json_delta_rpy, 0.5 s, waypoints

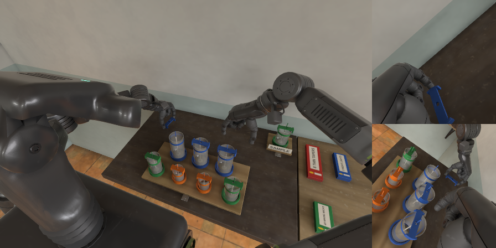R 435 -166 206, -3 0 -100, 10 99 0, 52, tips 15 1 124, 15 92 125, 6 44 74, -10 40 66, -21 39 60. L 558 165 69, -1 -8 -100, -99 16 0, 43, tips 15 -7 125, 15 -85 125, 6 -43 65, -10 -41 58, -22 -41 53. Base. Camera -5 -198 652, 66 32 -68, 39 -92 -6

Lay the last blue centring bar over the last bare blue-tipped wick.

{"right": {"position": {"x": 3.6, "y": -97.5, "z": 4.7}, "rotation": {"roll": -0.4, "pitch": -1.5, "yaw": -3.7}, "thumb": {"thumb_x": 0.1, "thumb_y": 0.1, "thumb_z": -0.1}, "index": {"index_x": 0.0, "index_y": -0.1, "index_z": 0.0}, "middle": {"middle_x": 0.0, "middle_y": 0.1, "middle_z": -0.6}, "ring": {"ring_x": 0.0, "ring_y": 0.0, "ring_z": -0.4}, "little": {"little_x": -0.2, "little_y": 0.4, "little_z": -0.2}}, "left": {"position": {"x": -21.0, "y": -17.1, "z": 54.1}, "rotation": {"roll": -0.2, "pitch": 0.0, "yaw": -21.3}, "grip": 0.29, "thumb": {"thumb_x": -0.4, "thumb_y": -7.4, "thumb_z": 0.0}, "index": {"index_x": 0.4, "index_y": 6.8, "index_z": 0.0}, "middle": {"middle_x": 0.0, "middle_y": -1.0, "middle_z": -0.8}, "ring": {"ring_x": -0.1, "ring_y": -0.2, "ring_z": -0.2}, "little": {"little_x": 0.5, "little_y": 0.4, "little_z": 0.4}}, "base": {"forward": -0.1, "left": 0.1, "turn_left": 0.0}}
